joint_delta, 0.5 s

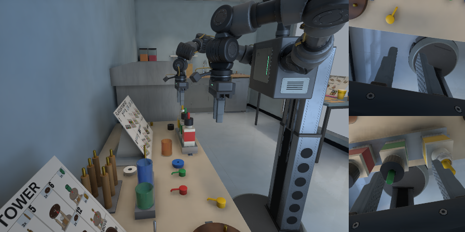R joints 106 -1 -112 76 -72 21 153, 564 -23 246, 0 0 -100, 25 -97 0, 70. L joints 134 62 -131 117 -81 16 -36, 423 457 302, 0 0 -100, 10 -100 0, 28. Torso joints 804. Base. Camera 525 1055 486, 7 -95 -29, -100 -7 -1

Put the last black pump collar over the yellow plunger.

R425557424409559480368500 L499500500500501499501500 B500500500
